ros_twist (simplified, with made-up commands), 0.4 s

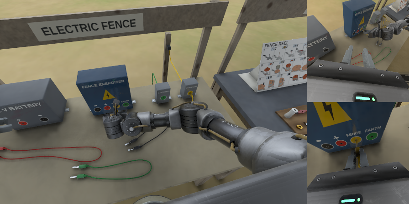R 604 60 58, 79 -1 -61, -1 -100 0, 12. L 459 373 297, 50 -65 -58, -79 -61 0, 30. Base. Camera 125 -19 679, 62 -16 -77, -25 -97 0

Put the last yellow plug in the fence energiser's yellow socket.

right_twist: {linear: {x: 0.017, y: -0.001, z: -0.001}, angular: {x: 0.00, y: 0.00, z: 0.00}}
right_gripper: {position: 0.000}
left_twist: {linear: {x: 0.000, y: 0.000, z: 0.000}, angular: {x: 0.00, y: 0.00, z: 0.00}}
left_gripper: {position: 0.030}
cmd_vel: {linear: {x: 0.000, y: 0.000}, angular: {z: 0.000}}
